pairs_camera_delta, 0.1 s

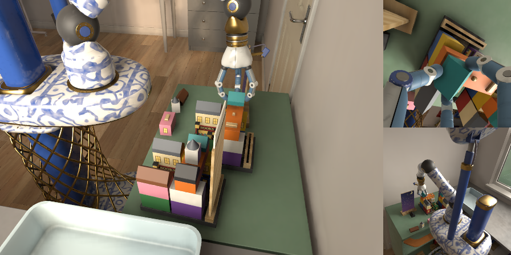R 138 -103 826, 8 87 49, -25 50 -83, 42, tips 0 -15 147, 32 18 147, -30 17 147. Base. Camera 649, -1 -76 -65

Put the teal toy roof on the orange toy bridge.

position x=+0 y=+6 z=+5 rotation rx=+0.1 ry=+0.0 rz=-0.1 grip=-15 thumb thumb_x=+0 thumb_y=+3 thumb_z=-1 index index_x=-8 index_y=-3 index_z=-2 middle middle_x=+8 middle_y=-4 middle_z=-2 | base forward=+0 left=+0 turn_left=+0.0
